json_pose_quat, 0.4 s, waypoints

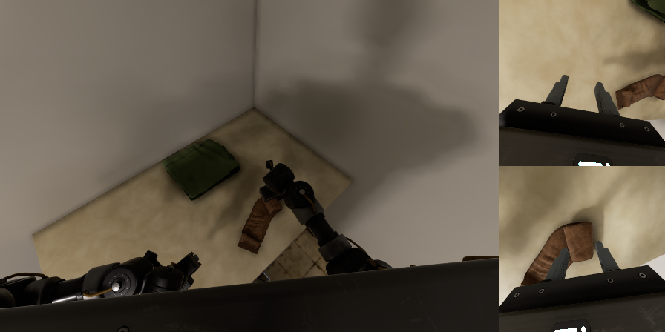R 485 -136 888, 21 -5 -98, 36 -92 13, 50. L 255 179 911, 38 0 -93, 53 -82 22, 51. Base. Head -5 55. Camera 122 -6 1629, 57 -5 -82, -9 -100 0
{"right": {"position": [0.485, -0.136, 0.888], "rotation": [0.045, 0.976, 0.189, 0.097], "gripper": 0.050}, "left": {"position": [0.255, 0.179, 0.911], "rotation": [0.060, 0.935, 0.297, 0.183], "gripper": 0.051}, "base": [0.000, 0.000, 0.000], "head": [-0.089, 0.961]}

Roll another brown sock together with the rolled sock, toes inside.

{"right": {"position": [0.487, -0.141, 0.885], "rotation": [0.027, 0.977, 0.187, 0.094]}, "left": {"position": [0.255, 0.178, 0.911]}, "head": [-0.100, 0.958]}
